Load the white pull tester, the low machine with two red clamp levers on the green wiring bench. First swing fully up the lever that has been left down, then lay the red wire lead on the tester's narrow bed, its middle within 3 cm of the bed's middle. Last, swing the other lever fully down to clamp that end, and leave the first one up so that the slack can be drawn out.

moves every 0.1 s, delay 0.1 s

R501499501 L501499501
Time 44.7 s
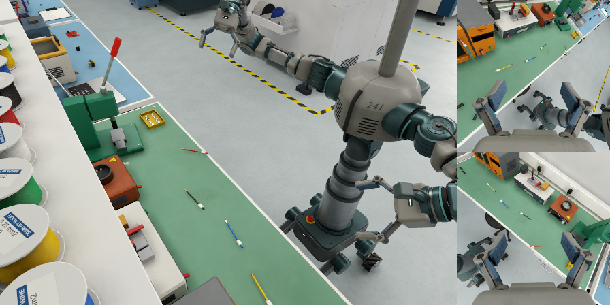C542 R489605493468568434405482527096e525629576 L569630350430561537516462591096e668647342

B503499505
B512495518
B523491535
B532488549
B539486559
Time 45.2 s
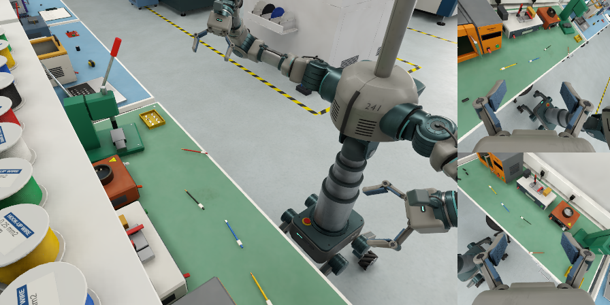C542 R480605477475568431403482518096e507629564 L573631342427561530507462592096e672648344

B542485564
B542485563
L502498501 B537487556
B529490545
B519494530
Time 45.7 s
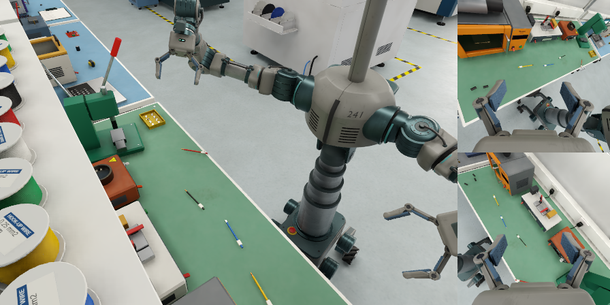C542 R461606438491568427402483496096e471629529 L582631327422562514486462592096e679647350

R507495501 B508497513
hold
hold
hold
hold
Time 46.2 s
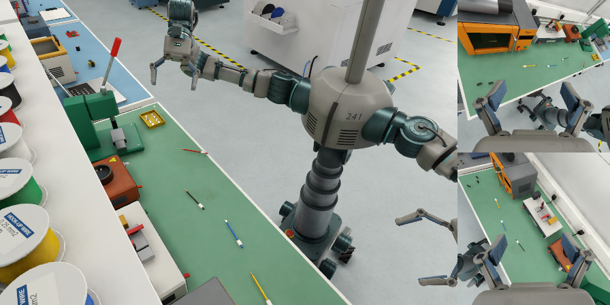C542 R462604434492568427402482494096e468629525 L585630325422561512484462591096e681647350

hold
hold
hold
hold
hold
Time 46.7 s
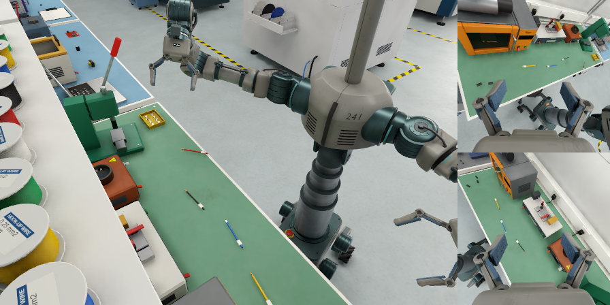C542 R462605434492568427402482494096e468629525 L585630325422561512484462591096e680647350

R500503499500500501500 L498498507500500500496
R500509497500499503491 L494498515500499500485
R498516493500498506500 L485499524499498499500
R497523490500497509484 L477501530499497498485
R496528488500497510500 L467504531499497498500
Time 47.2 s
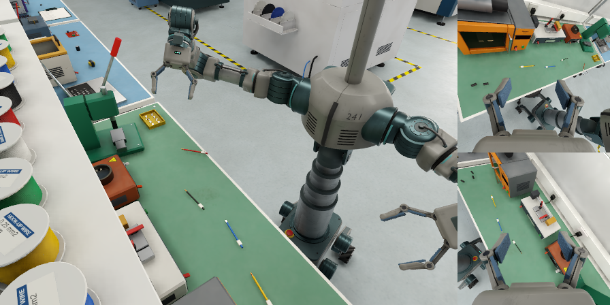C542 R461612431488567427404473491080e468632527 L578631334423563509481463591074e678647349

R496530486500497510490 L460509528499497499482
R496531485501497510500 L456512523499497499500
R496531486501496511490 L455514518499497499482
R496531486501496511500 L453516514499497499500
R496530486501497511490 L453517511499497499482
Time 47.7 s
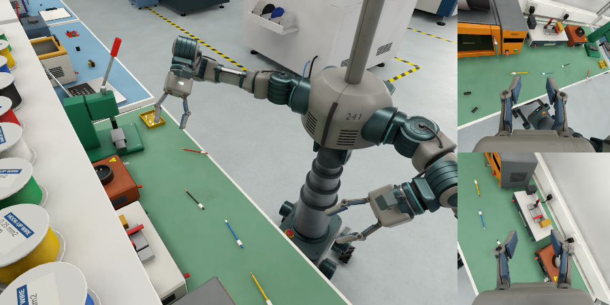C542 R458630422480565427412455484061e469637529 L554638346424565504475466591043e659650343

R496530485501497511500 L453518509499497499500
R496530485501497511491 L453520507499497499482
R496530485502497511500 L453520505499496499500
R496529484502497511492 L453520504499496499486
R496529484502497511500 L453521502498497499500
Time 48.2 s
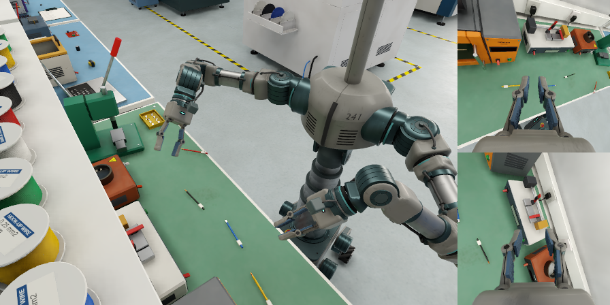C542 R455648413470563428424438478037e468642527 L527650350426567498469468589009e635653341

R496529484502497511497e497506490 L454522501498497499491
R495529484502497511500 L454523500499496499500
R495529484503498511500 L454524500499496499500
R495530483503498510500 L455525499499496499500
R494528482503497510500 L455525497498496499500
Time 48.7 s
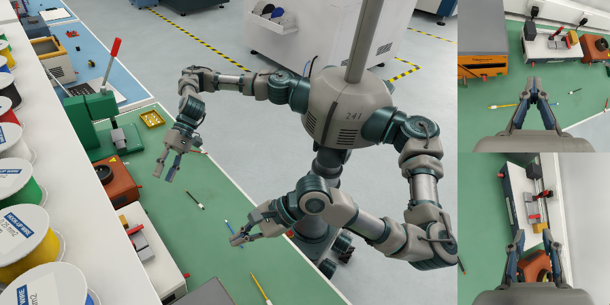C542 R451665404462559429439426471034e466647521 L500663350429570493462471588000e613656346

R494528483503498511500 L456525497498496499500
R494527483503498511500 L457526497499496499500
R493527482503498511500 L458528496499496499500
R491526481504498511500 L459529495498496499500
R491524481504498510500 L463531495498496499500
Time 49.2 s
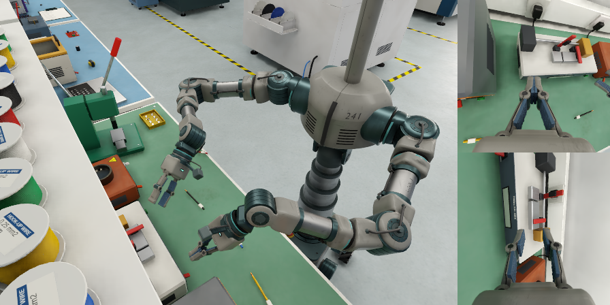C542 R446681394453556431457418463034e465654511 L476678348431571486456474586000e591657357

R491521482503498509500 L468530496
R493515486503499507500 L477524496499497500500
R496508491502499505500 L486517496
R499503496 L495509498499499500500
R500500499500500501500 L500504499
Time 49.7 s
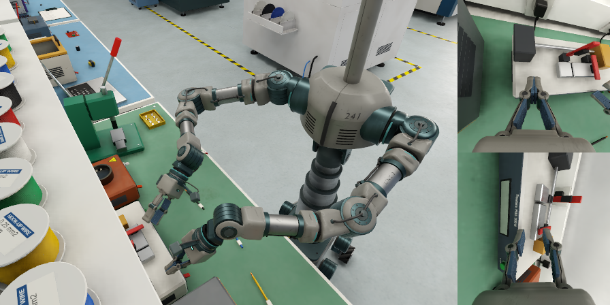C542 R442690387449553432468415458034e465659504 L463690347433572483453476585000e579658368

hold
hold
hold
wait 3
R502497500 L503497501
R503496500 L504496501
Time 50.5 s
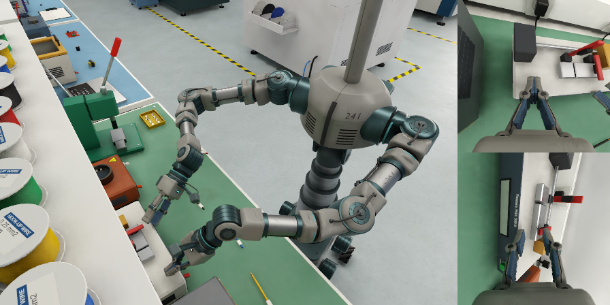C542 R442690387449553432468415458034e465659504 L463690347433572482452476585000e579658368

Re499497498
L503498500
hold
hold
R497498497 L503501498
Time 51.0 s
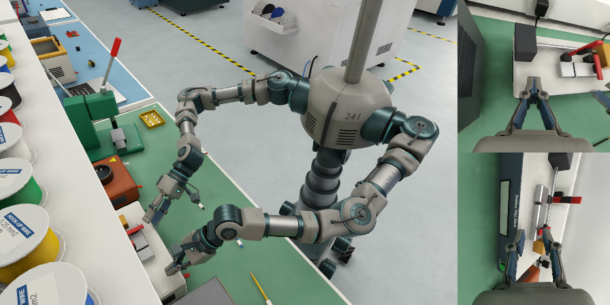C542 R442689387449553432468415458034e465658504 L464690347433572482452476585000e580658367

R493498493500500501500 L503504496
R489499489 L503506495
R487500489 L502507498
R490500491500501500500 L502507500
R494498494 L502506501
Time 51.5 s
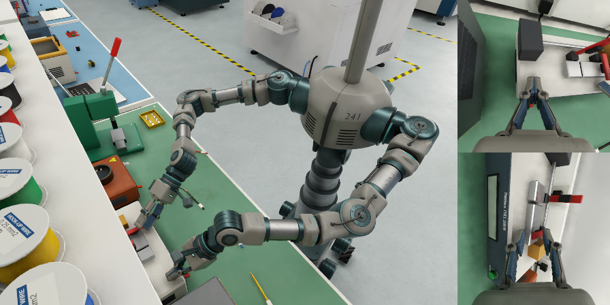C542 R436690382448553433468415458034e465659499 L464693345433572482453476585000e580660367

R496496497 L502507500
R498494499 L502509500
R497489498501500500500
R495484496502500499500
R494480495504500498500
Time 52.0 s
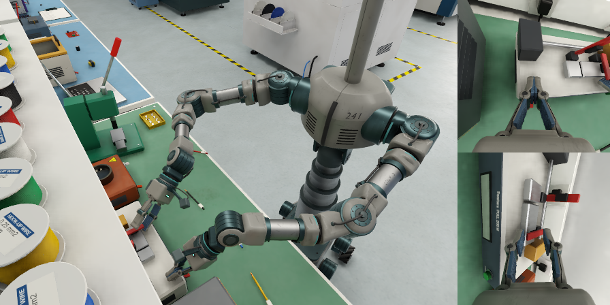C542 R435687381449556434466417456036e465657497 L464693345432571482453476585000e580660368

R492478494505500497500
R490475493507500496500
R491479493509500494500
R492483492511500492500
R490485491511500492500
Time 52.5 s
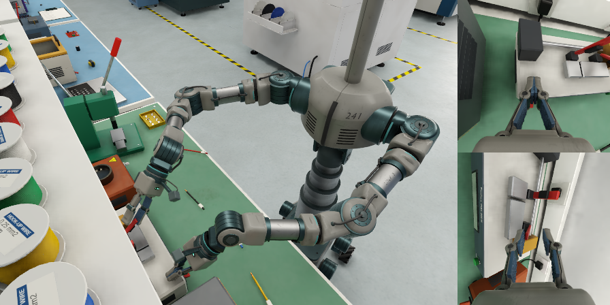C542 R431677378457571444457429444034e464648487 L464693345432571482453476585000e580660367

R490488491510500493500
R491491492509500493500
R493494494507500495500
R495496496504500497500
R498498498
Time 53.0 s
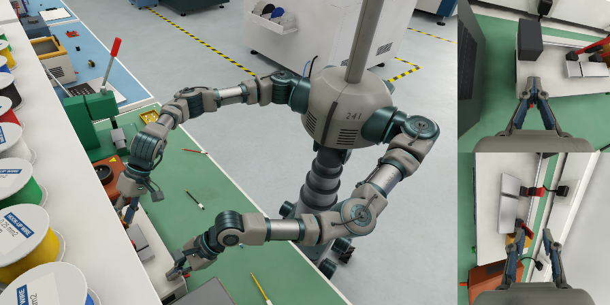C542 R426673375466582455450443434034e467643475 L464693345432571482453476585000e580660367

hold
hold
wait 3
R500500499
hold
hold
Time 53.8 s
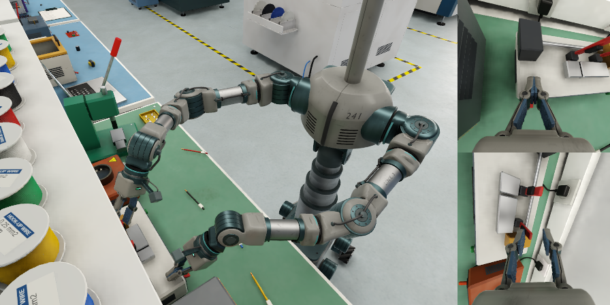C542 R426674374466582455450443434034e467643474 L464693345432571482453476585000e580660367

R500499499
hold
R501499500 L503508500
R503496503500502499500 L508502502
R504494508500504498500 L516494505
R508490516500507497500 L529482509
R511489524499511496500 L539472514501500499510
